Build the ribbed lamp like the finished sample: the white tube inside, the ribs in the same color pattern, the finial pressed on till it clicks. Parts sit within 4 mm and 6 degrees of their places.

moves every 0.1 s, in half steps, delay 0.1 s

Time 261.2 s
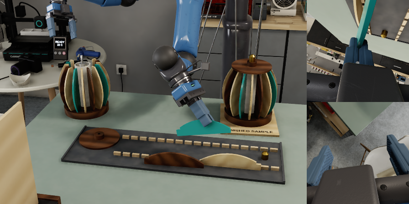C526 R407637679514585449434469431094e468609742 L536656529552567447554522581005e525649627

L428486574480516487500
L428486574479516489500
L430486575477516487500
L430486578478516486500
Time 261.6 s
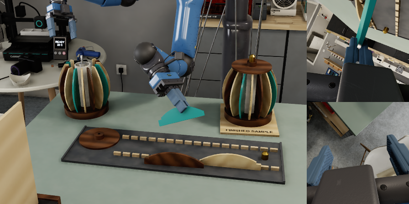C526 R407637679514585449434469431094e468609742 L520653545550552431566529570005e524657647

L432484579480516487500
L434484580480518487500
L435486581480518487500
L437486583479518489500
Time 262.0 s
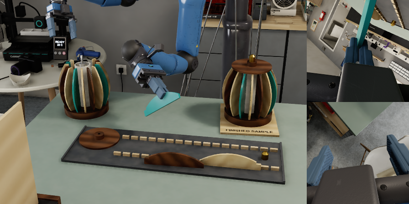C526 R407637679514585449434469431094e468609742 L505649563545535418577531555005e530660662

L439486587477518487500
L440488588478518486500
L442490589478520486500
L443490590477520487500
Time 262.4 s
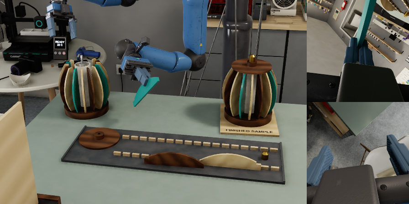C526 R407637679514585449434469431094e468609742 L492646583535516408587531539005e538660670

L448492594477520487500
L450496595478522486500
L449498597477522485500
L450500598475522486500
